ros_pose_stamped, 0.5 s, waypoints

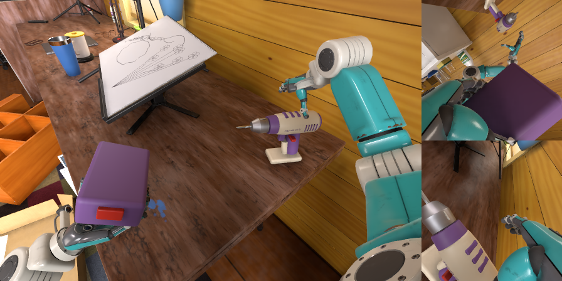R 337 -468 191, 0 -4 -100, 90 -43 2, 63, tips 10 -24 70, 14 87 70, 3 88 70, -8 88 69, -21 83 54. L 344 -57 214, 15 -50 85, 47 80 38, 63, tips 11 3 82, 15 -75 78, 3 -76 79, -7 -78 76, -19 -79 59. Head -38 41. Camera 119 -55 457, 59 -46 -66, -62 -79 0
right_pose: {position: {x: 0.3367, y: -0.4676, z: 0.1907}, orientation: {x: 0.846, y: 0.533, z: -0.011, w: 0.017}}
right_gripper: {position: 0.0634}
right_thumb: {thumb_x: 0.0099, thumb_y: -0.0242, thumb_z: 0.0702}
right_index: {index_x: 0.0140, index_y: 0.0872, index_z: 0.0702}
right_middle: {middle_x: 0.0026, middle_y: 0.0878, middle_z: 0.0704}
right_ring: {ring_x: -0.0082, ring_y: 0.0876, ring_z: 0.0686}
right_little: {little_x: -0.0206, little_y: 0.0834, little_z: 0.0537}
left_pose: {position: {x: 0.3436, y: -0.0570, z: 0.2140}, orientation: {x: 0.233, y: 0.135, z: -0.217, w: 0.938}}
left_gripper: {position: 0.0634}
left_thumb: {thumb_x: 0.0105, thumb_y: 0.0030, thumb_z: 0.0819}
left_index: {index_x: 0.0152, index_y: -0.0755, index_z: 0.0777}
left_middle: {middle_x: 0.0034, middle_y: -0.0756, middle_z: 0.0791}
left_ring: {ring_x: -0.0073, ring_y: -0.0778, ring_z: 0.0757}
left_little: {little_x: -0.0188, little_y: -0.0788, little_z: 0.0594}
head: {pan: -0.663, tilt: 0.717}

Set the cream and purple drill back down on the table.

right_pose: {position: {x: 0.3369, y: -0.4865, z: 0.1720}, orientation: {x: 0.865, y: 0.501, z: -0.022, w: 0.024}}
right_thumb: {thumb_x: 0.0099, thumb_y: -0.0245, thumb_z: 0.0702}
right_index: {index_x: 0.0139, index_y: 0.0864, index_z: 0.0701}
right_middle: {middle_x: 0.0026, middle_y: 0.0876, middle_z: 0.0698}
right_ring: {ring_x: -0.0082, ring_y: 0.0870, ring_z: 0.0689}
right_little: {little_x: -0.0207, little_y: 0.0838, little_z: 0.0542}
left_pose: {position: {x: 0.3409, y: -0.0581, z: 0.2162}, orientation: {x: 0.230, y: 0.137, z: -0.218, w: 0.938}}
left_gripper: {position: 0.0536}
left_thumb: {thumb_x: 0.0104, thumb_y: -0.0391, thumb_z: 0.0750}
left_index: {index_x: 0.0146, index_y: -0.0479, index_z: 0.0815}
left_middle: {middle_x: 0.0037, middle_y: -0.0584, middle_z: 0.0807}
left_ring: {ring_x: -0.0071, ring_y: -0.0734, ring_z: 0.0776}
left_little: {little_x: -0.0193, little_y: -0.0782, little_z: 0.0590}
